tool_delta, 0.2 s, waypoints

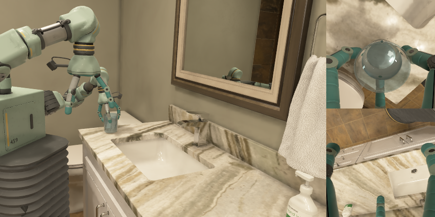R -229 205 846, 0 100 0, 29 0 96, 142, tips 0 -82 147, 71 41 147, -71 41 147. L -260 433 1469, 24 97 -9, 13 -12 -98, 70, tips 0 46 146, 36 -22 146, -35 -22 146. Camera 1327, 1 24 97, 100 -5 0

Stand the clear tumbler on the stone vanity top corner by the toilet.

R500500500500500500500 L498497505500500500485t500484497i474514491m527512491
